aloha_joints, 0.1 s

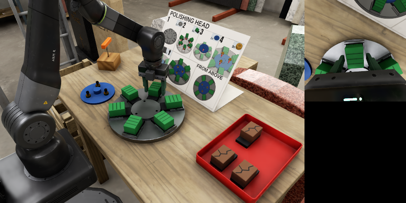R joints -7 35 93 0 51 156, 524 -11 47, 0 0 -100, 50 -86 0, 64. Torso joints 415. Base. Camera 67 -642 631, 44 63 -64, 79 -61 -6
[-0.115, 0.618, 1.624, 0.006, 0.899, 2.727, 0.58, 0.415, 0.000, 0.000, 0.000]

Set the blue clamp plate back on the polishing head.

[-0.115, 0.607, 1.615, 0.005, 0.920, 2.728, 0.58, 0.415, 0.000, 0.000, 0.000]
